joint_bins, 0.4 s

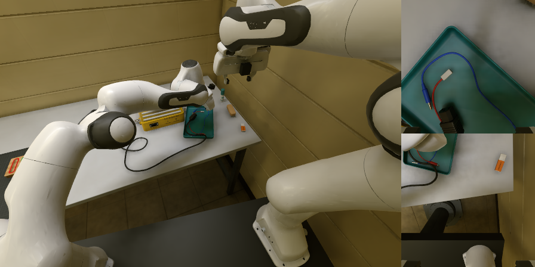R joints 4 -24 4 130 2 73 7, 485 -297 1155, 0 0 -100, 0 -100 0, 80. L joints 26 66 30 50 -27 53 -14, 692 -200 892, 16 -24 -96, -89 -46 -4, 80. Camera -87 -17 1514, 66 -15 -74, -22 -98 0

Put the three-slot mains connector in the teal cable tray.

128 128 128 128 128 128 128 255 128 123 130 125 131 137 125 255
